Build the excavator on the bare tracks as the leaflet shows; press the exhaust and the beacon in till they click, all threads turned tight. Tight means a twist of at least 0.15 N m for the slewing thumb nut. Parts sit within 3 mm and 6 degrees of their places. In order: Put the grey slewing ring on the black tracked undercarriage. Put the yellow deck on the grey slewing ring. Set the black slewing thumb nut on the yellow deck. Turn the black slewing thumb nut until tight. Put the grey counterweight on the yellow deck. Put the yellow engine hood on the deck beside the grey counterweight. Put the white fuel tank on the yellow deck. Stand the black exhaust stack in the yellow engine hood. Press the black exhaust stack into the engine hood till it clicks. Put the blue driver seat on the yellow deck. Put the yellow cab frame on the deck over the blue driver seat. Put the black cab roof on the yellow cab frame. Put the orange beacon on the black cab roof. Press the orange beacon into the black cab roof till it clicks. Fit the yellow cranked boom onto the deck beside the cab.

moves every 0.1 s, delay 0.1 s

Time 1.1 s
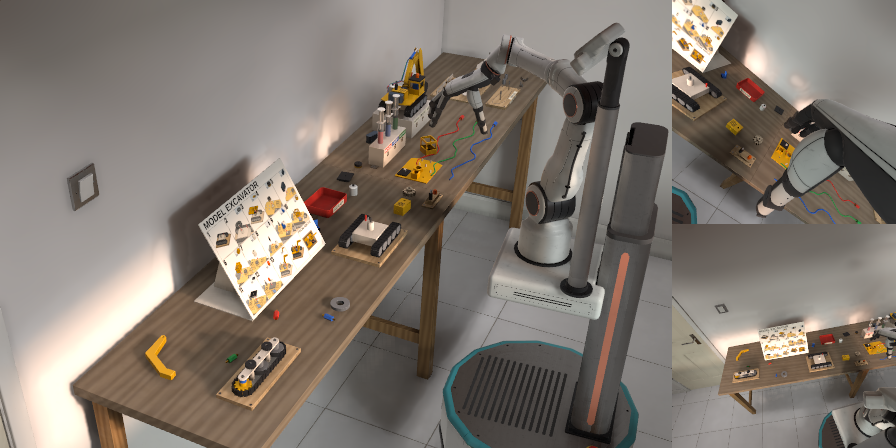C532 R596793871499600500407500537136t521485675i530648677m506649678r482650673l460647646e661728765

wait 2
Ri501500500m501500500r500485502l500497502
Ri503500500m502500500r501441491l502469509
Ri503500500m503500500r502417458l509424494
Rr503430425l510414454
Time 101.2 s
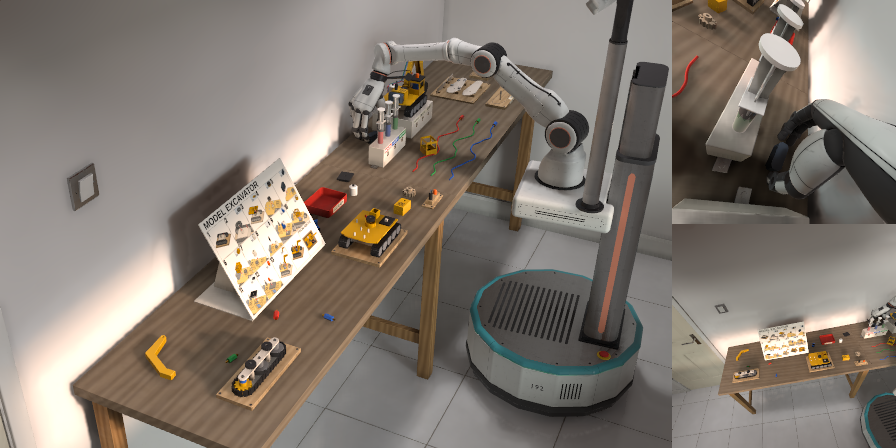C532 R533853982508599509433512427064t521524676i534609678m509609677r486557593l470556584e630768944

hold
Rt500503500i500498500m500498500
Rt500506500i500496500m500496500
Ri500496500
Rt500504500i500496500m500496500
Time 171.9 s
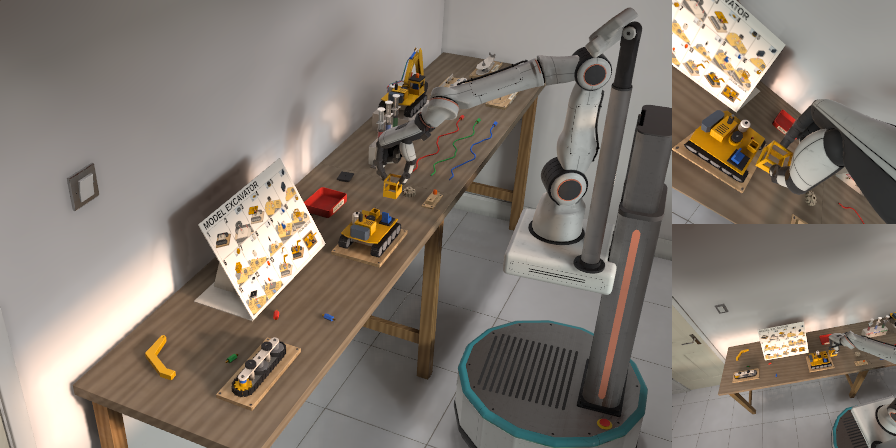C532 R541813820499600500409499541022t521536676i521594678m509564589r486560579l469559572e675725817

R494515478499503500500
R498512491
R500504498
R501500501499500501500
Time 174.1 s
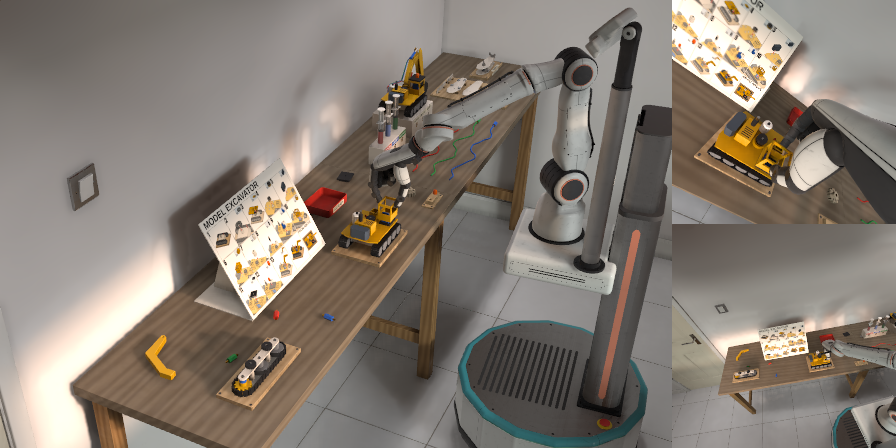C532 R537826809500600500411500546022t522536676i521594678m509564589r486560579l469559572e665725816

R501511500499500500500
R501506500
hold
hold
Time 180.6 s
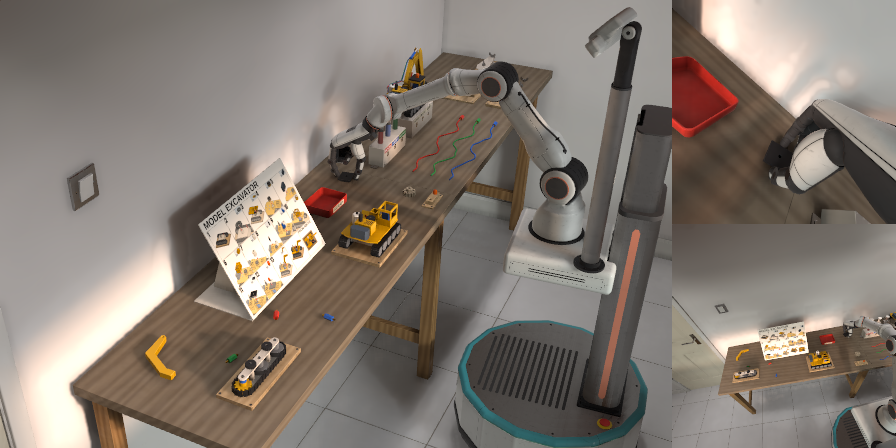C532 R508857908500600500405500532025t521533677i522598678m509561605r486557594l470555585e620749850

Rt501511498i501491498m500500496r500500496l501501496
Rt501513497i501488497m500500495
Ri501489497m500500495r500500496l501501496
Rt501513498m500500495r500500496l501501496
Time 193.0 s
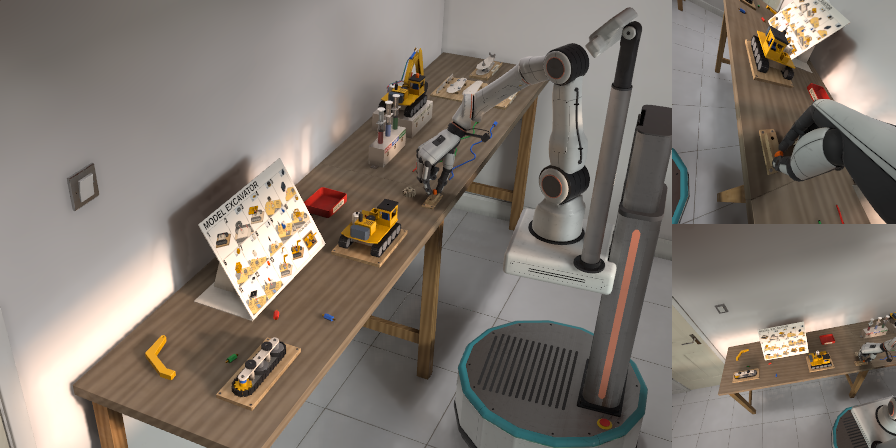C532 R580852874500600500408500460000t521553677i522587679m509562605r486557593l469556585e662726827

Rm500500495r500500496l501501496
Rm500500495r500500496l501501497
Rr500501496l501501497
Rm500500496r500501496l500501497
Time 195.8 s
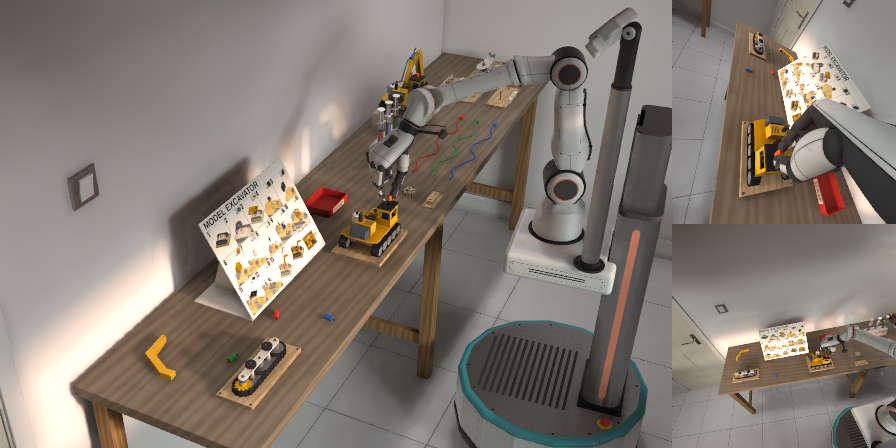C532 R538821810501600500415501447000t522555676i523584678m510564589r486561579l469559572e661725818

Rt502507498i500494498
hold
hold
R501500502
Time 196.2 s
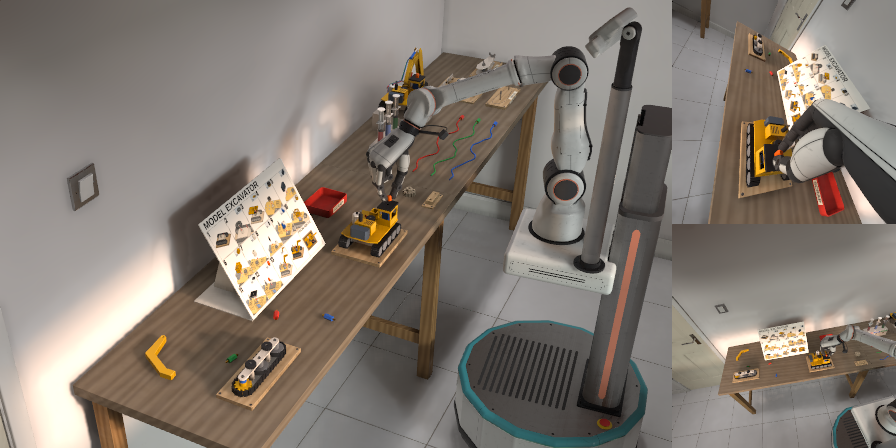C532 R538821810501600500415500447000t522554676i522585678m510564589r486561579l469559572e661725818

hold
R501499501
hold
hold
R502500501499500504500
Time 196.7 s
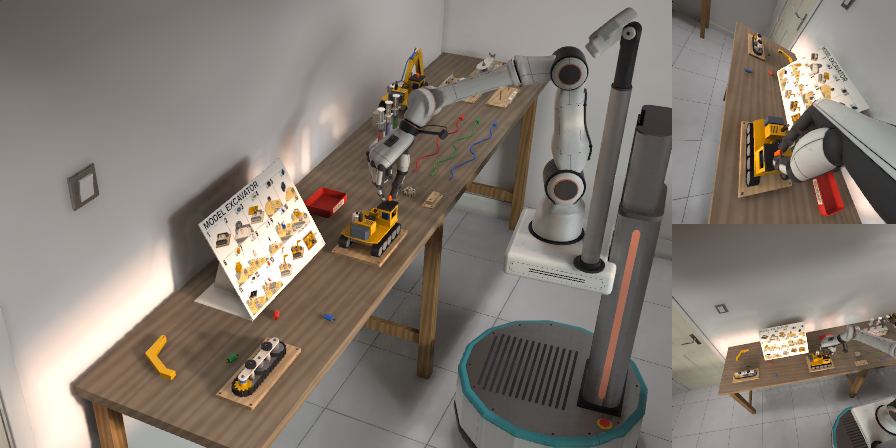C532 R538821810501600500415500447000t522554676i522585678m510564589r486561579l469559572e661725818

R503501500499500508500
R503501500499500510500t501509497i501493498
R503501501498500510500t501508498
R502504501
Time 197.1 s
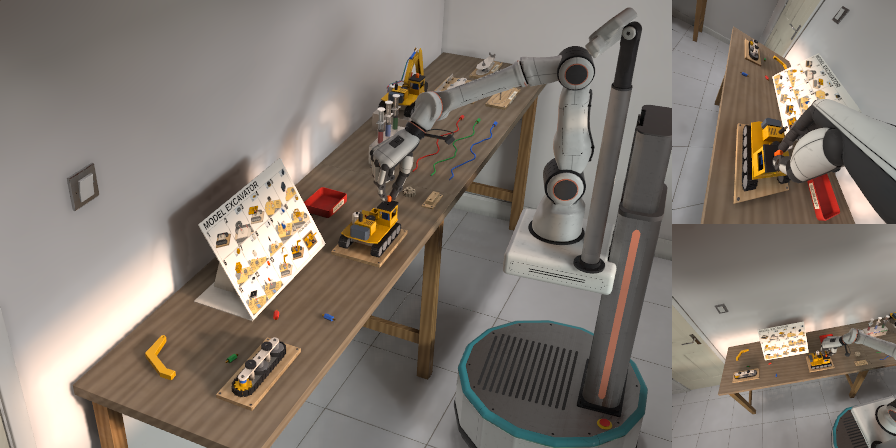C532 R538822810491600498416492447000t522555676i522585678m510564589r486561579l469559572e666725818

R501506501
R501505500i501494498
hold
hold
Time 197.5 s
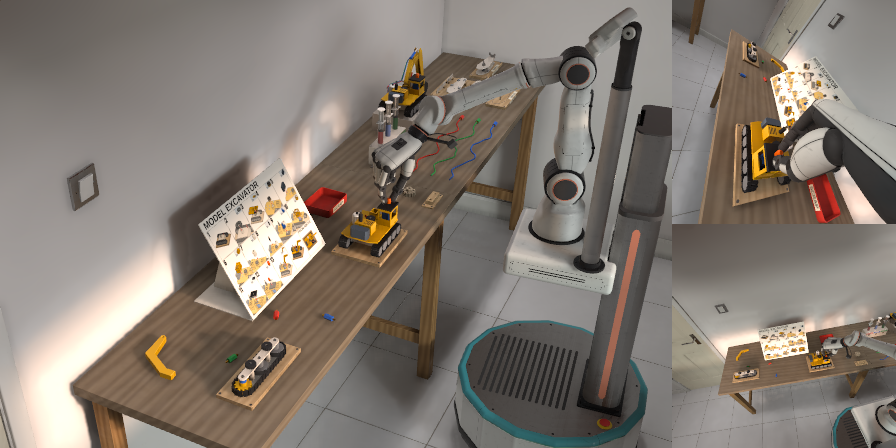C532 R538824810486599497416487447000t522555676i522585678m510564589r486561579l469559572e667725818

Rt500504499i500496499
Rt500499500i500499500
Ri500501500
Rt500498500i500501500
Rt500498500i500502500
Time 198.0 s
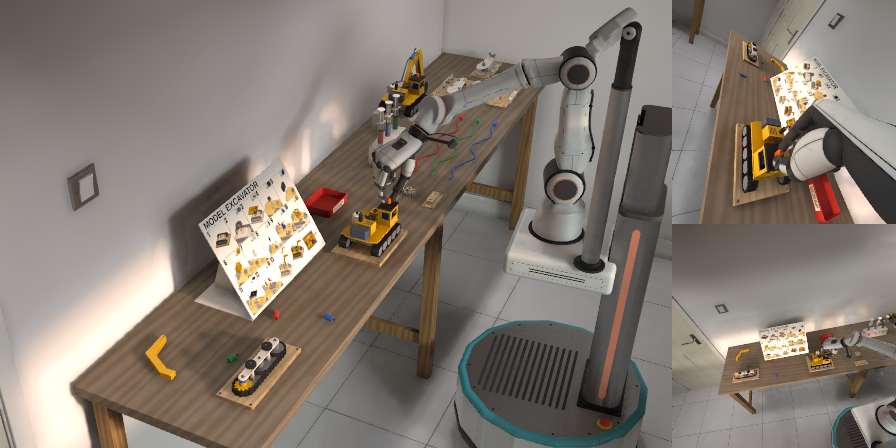C532 R538824810486599497416487447000t522554676i522586678m510564589r486561579l469559572e667725818

Rt500497500i499502500
Ri500502500
Rt501497500i500500499
Ri500498500
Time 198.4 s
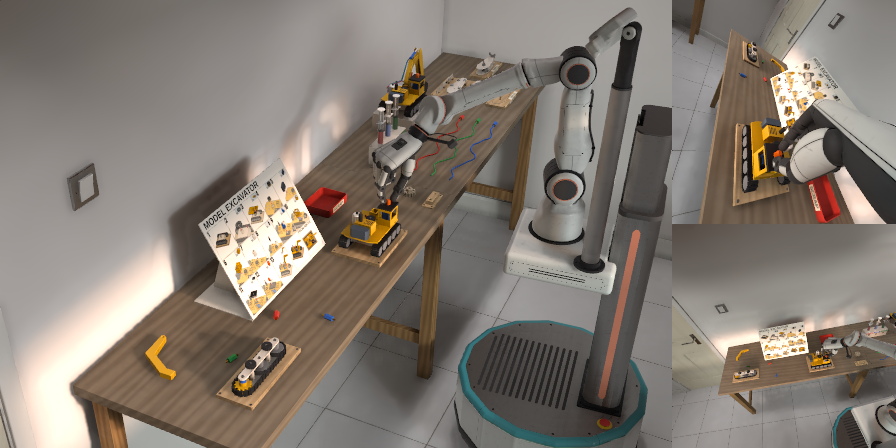C532 R538824810486599497416487447003t522552676i522589678m510564589r486561579l469559572e667725818

Rt501497500i500497500
R501495501
R501488501t500498501
R500480500m500499502r500499501l500499501
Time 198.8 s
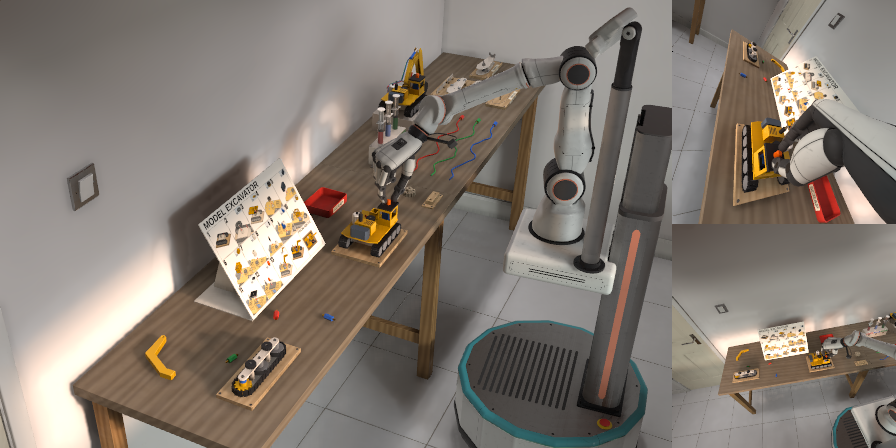C532 R538823810486599497416487447005t523549676i522587678m510564588r486561579l469559572e667725818

R500474500t499497500i500501500m500498507r500498506l501498505
R501478500m500499506r500498505l501498504
R501489501t499498500m499499510r500498509l501498507
R501498501500500500500m499500506
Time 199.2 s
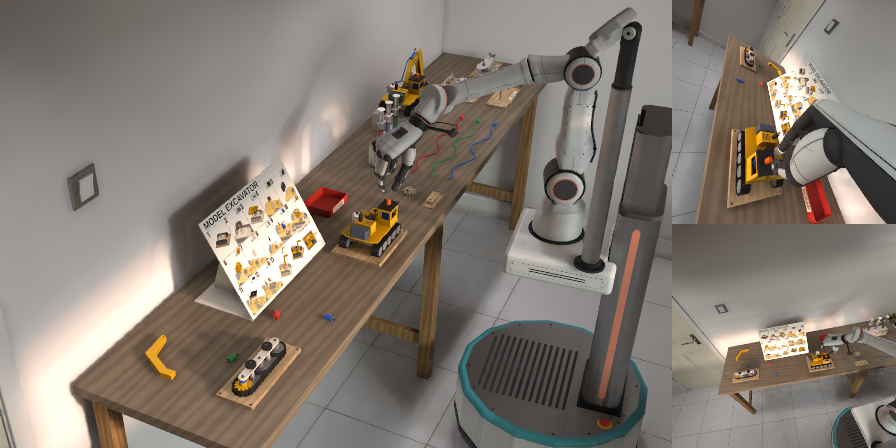C532 R538814810486599497416487447007t522547676i522587678m510562594r486559584l469557576e671725817

Rr500500505l500500504
Rm500500503r500500503l501500502
R504501502500500498500t499494500i499506500m500500503r500500503l501500502
R511503506501500494500t499488500i499511500m500500503r500500503l501500502
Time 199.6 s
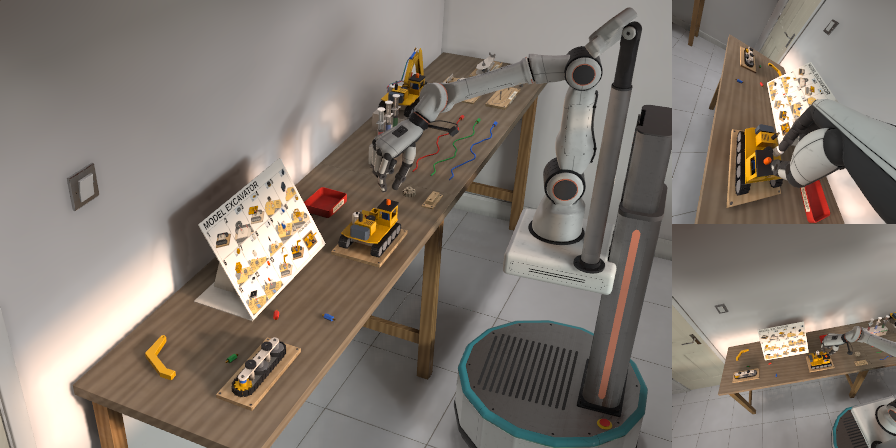C532 R538813811486599497416487447007t522546677i522588678m509562600r486558591l469556581e671725817

R516506510502500492500t500483500i499516500m500500503r500500502l500500502
R517510510502500491500m500500503l500499502
R513509508502500493500
R506504504
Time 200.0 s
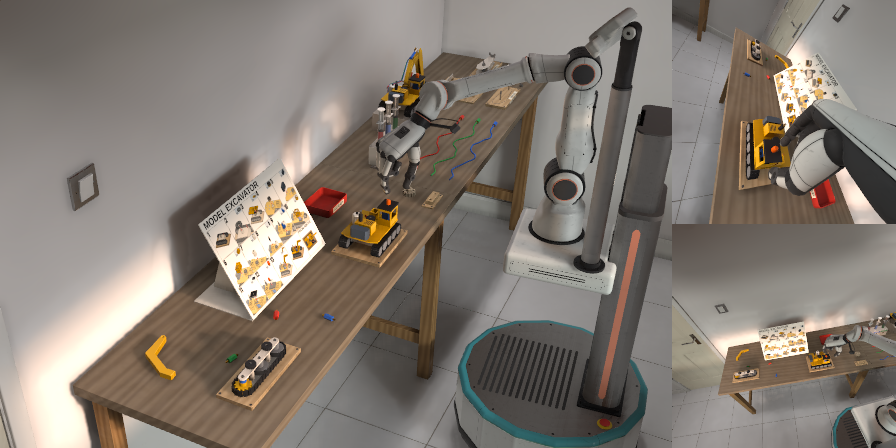C532 R545816814497600499415497447031t521530677i521603678m509562605r486558594l469556584e671725817

Rl501500500
R501500500500500499500
hold
hold
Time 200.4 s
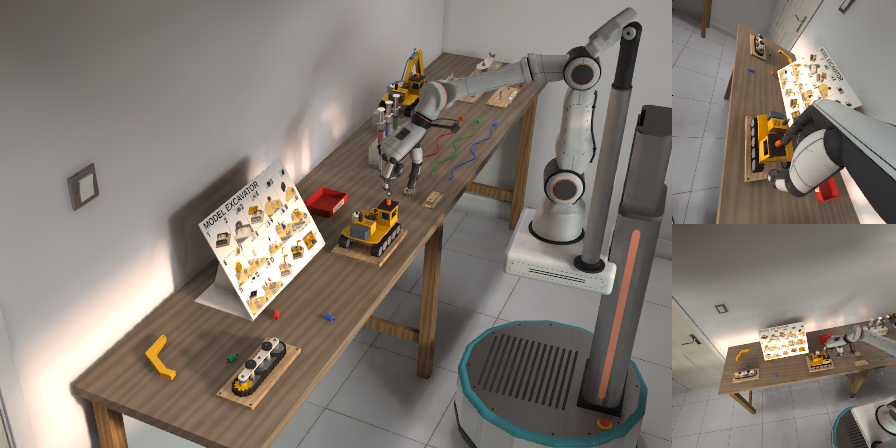C532 R546818815499600500415500447034t521528677i521605678m509562606r486557594l470555584e670725817

R500503500
R499507500
R500508500
R501507500
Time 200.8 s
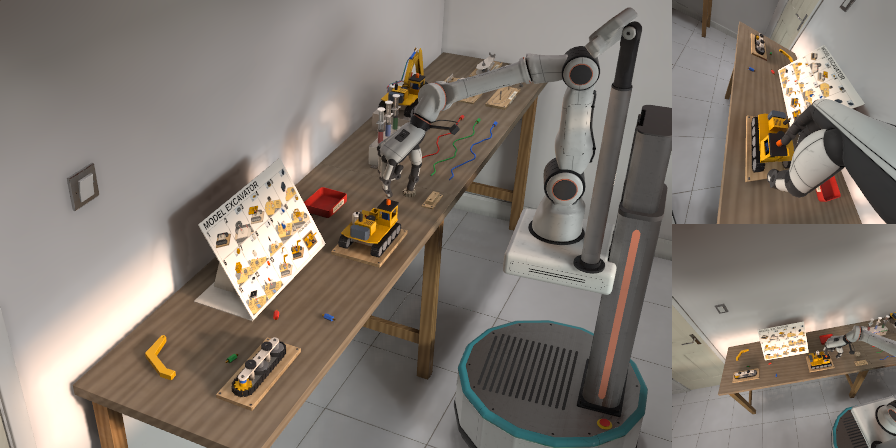C532 R546819815500600500415500447034t521528677i521605678m509562606r486557594l470555584e669725817

R501508500
R501511501
R502513501i500502501
R502515501i500503501
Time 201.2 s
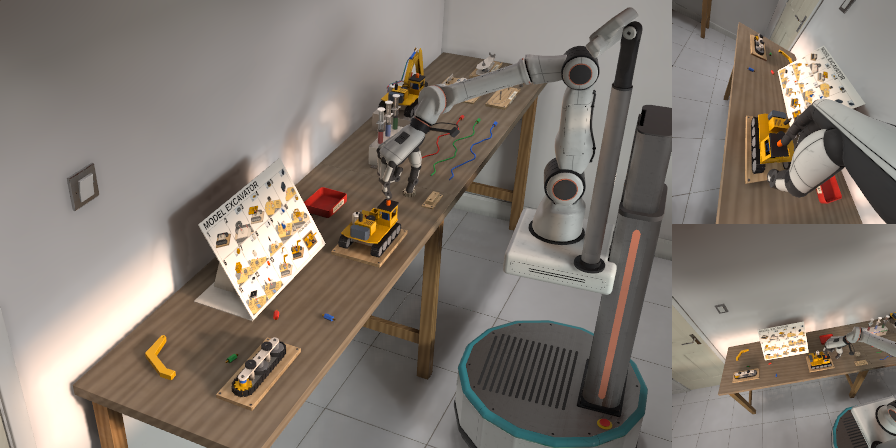C532 R545821814498600499415498447033t521528677i521603677m509562606r486557594l470555584e669725817

R502515501i500504501
R503514501i500505502
R503508501i500506502
R502502501i500506502
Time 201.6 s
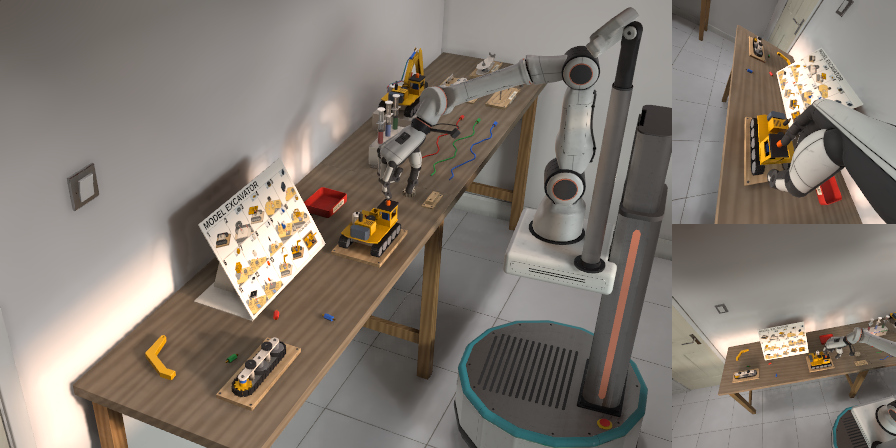C532 R545821814497600498415496447033t521528677i521602677m509562606r486557594l470555584e669725817

R501496501i500506501
R501491500
R501491500i499500500
Ri500497499
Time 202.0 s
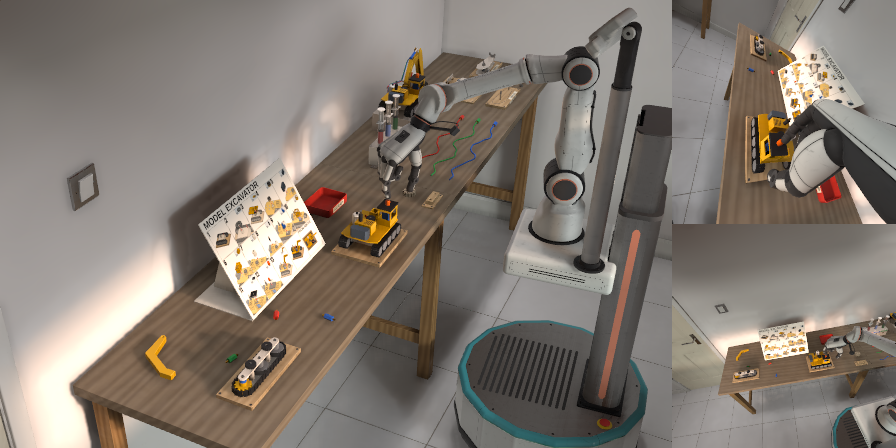C532 R546819815499600500415499447036t521528677i521609679m509562606r486557594l470555584e669725817

hold
hold
R501493501t500505500i500495500
R501487501i500496500
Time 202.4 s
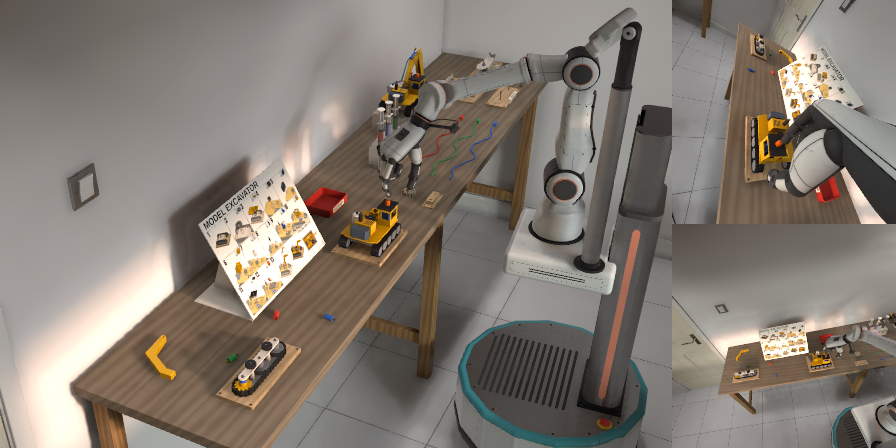C532 R546818815500600500415500447035t522528677i521606678m509562606r486557594l470555584e669725817

R501482501t500505500i500496500
R501482500t500503500i500495500
R500488500t500504499m500500499r500500499
Rt500501500i500499500m499500500r500499500
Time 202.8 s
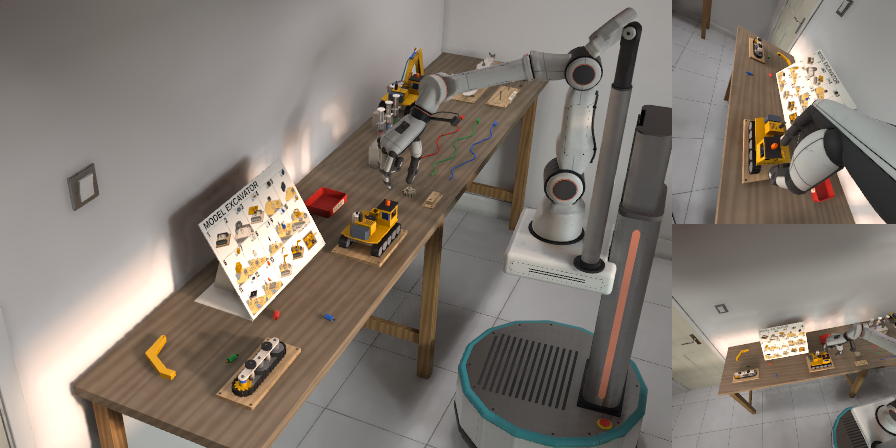C532 R546812815500600500415500447028t522533677i522602678m509562606r486557594l470555584e671725817

Rt500503499i500497499
R501500501t500509498i501490498m500500497r500500497l500501497
Rt500502500i500498500m501500500r500501500l501500500
Rt500506499i500493499m500500498r500501498l500500498 B501503500
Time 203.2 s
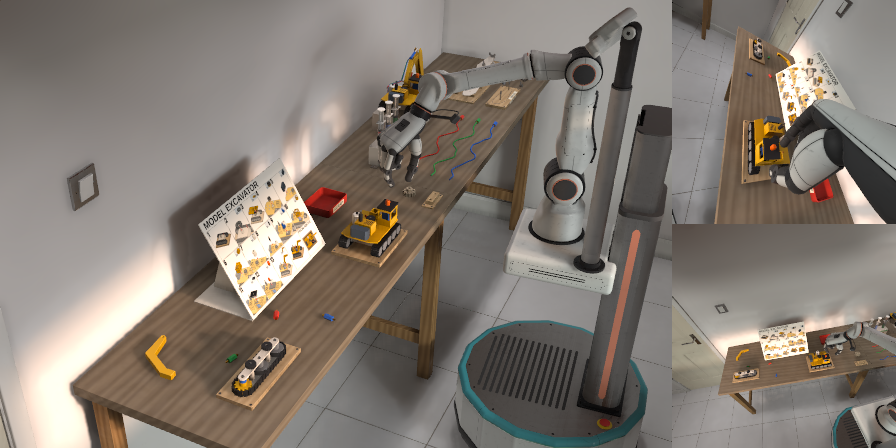C532 R546810815500600500415500447022t522536676i522597677m508562605r486557594l470555584e671725817

Rt500494501i499505501m500500502r500500502l500499502 B502509500
Rt500495501 B503516500
B504522500
B506528500
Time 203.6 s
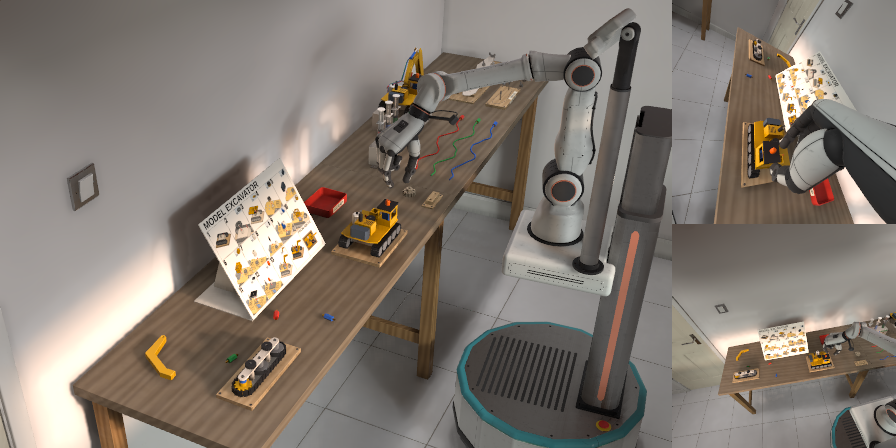C532 R545810813500600500415500447018t522539676i522594677m509562604r486557593l470555584e669725814

B507534500
B508539500
B508544500
B510550500
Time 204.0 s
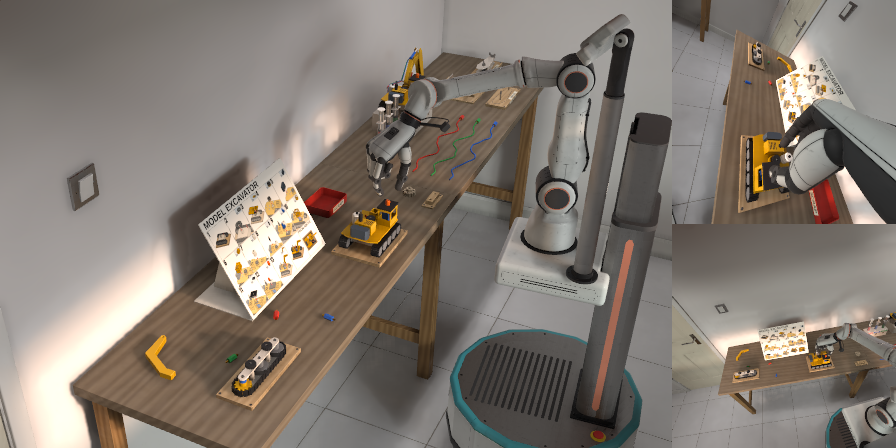C532 R536811800500600500415500447023t522535676i522597678m509562605r486557594l470555585e661725802

B511554500
B512558500
B512561500
B512564499
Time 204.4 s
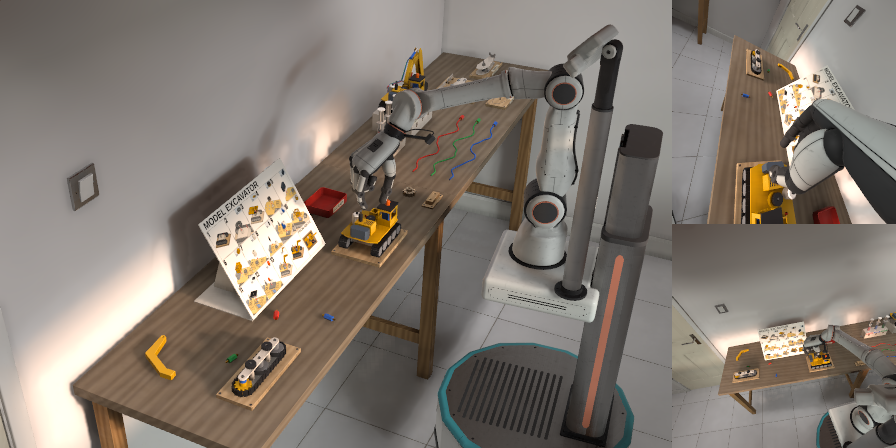C532 R523811779500600500415500447023t522535676i522597678m509562605r486557594l470555585e648725782

B513567499
B514568500
B514571500
B514571500
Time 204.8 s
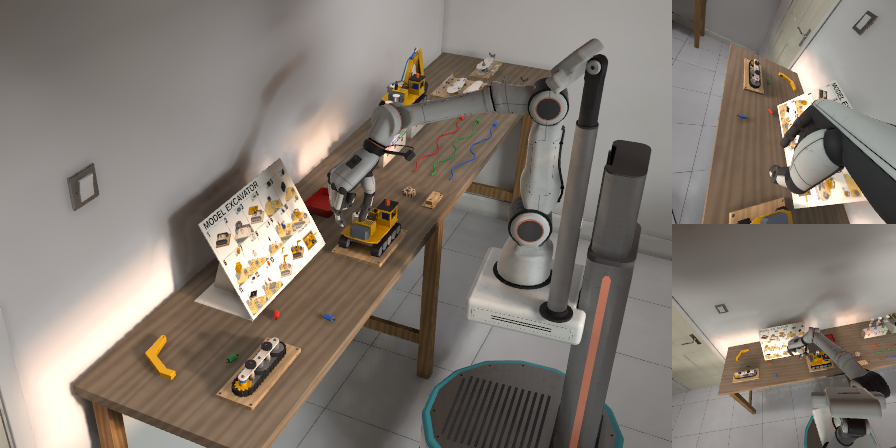C532 R507810755500600500415500447023t522535676i522597678m509562605r486557594l470555585e633725757

B514572500
B515571500
B514569500
B514569500
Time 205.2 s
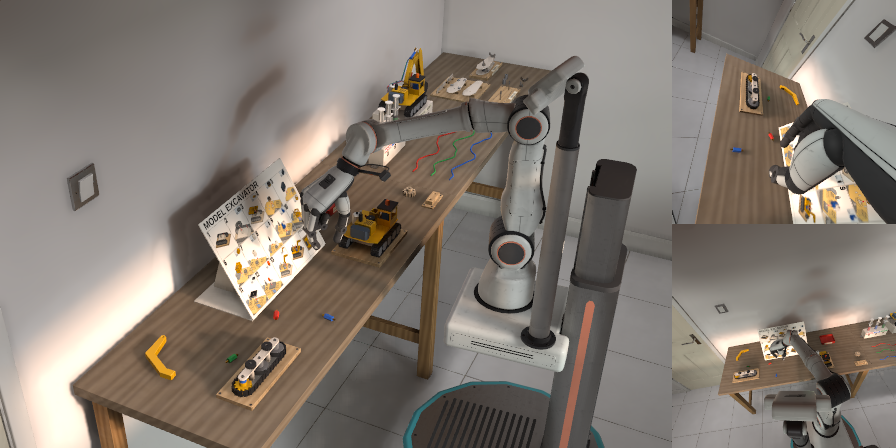C532 R490811728500600500415500447023t522535676i522597678m509562605r486557594l470555585e615725730

B513567500
B513564499
B512560499
B511557500
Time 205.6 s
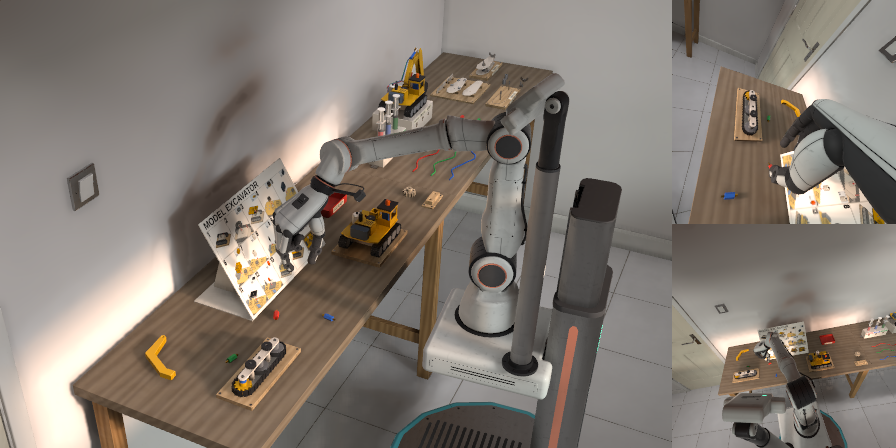C532 R474811703500600500415500447023t522535676i522597678m509562605r486557594l470555585e599725705

B511553500
B510549500
B509543500
B507537500
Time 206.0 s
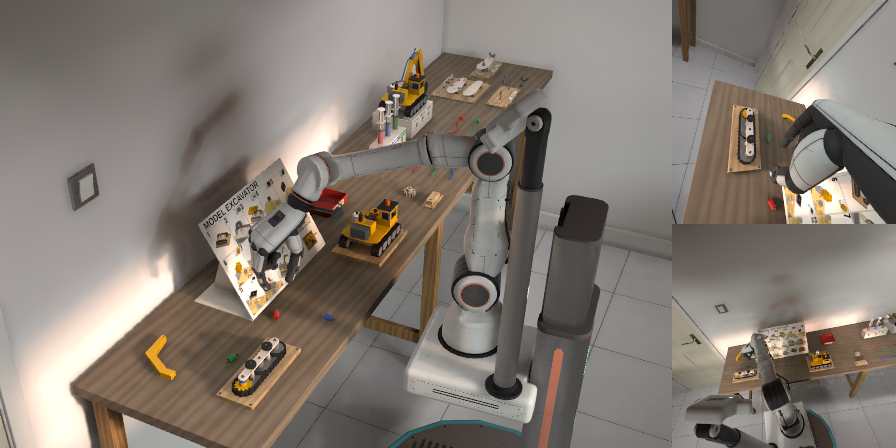C532 R460811683500600500415500447023t522535676i522597678m509562605r486557594l470555585e586725685

B506531500
B505527500
B504520500
B503513500
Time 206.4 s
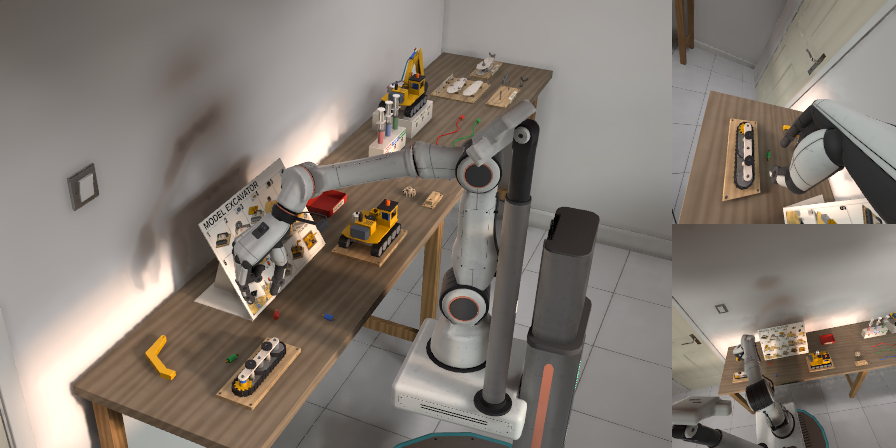C532 R453810672500600500415500447023t522535676i522597678m509562605r486557594l470555585e578725673

B501507500
hold
hold
hold
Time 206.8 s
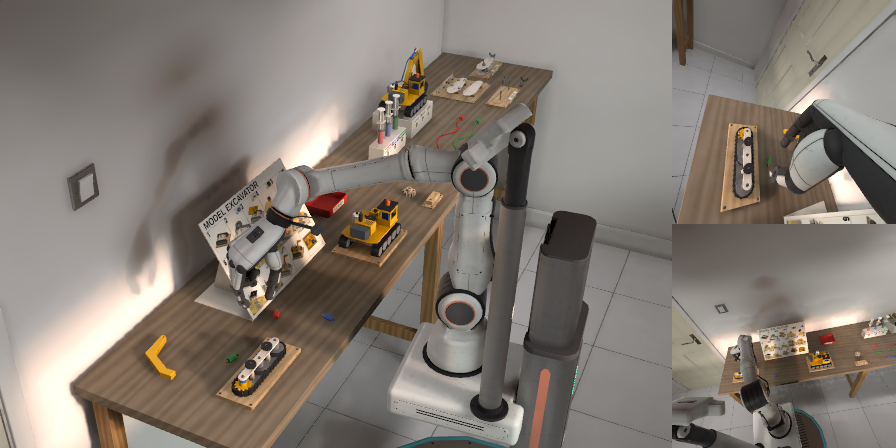C532 R451811668500600500415500447023t522535676i522597678m509562605r486557594l470555585e576725670

hold
R491504501499500500500
R480509501498500499500
R468516501497499498500
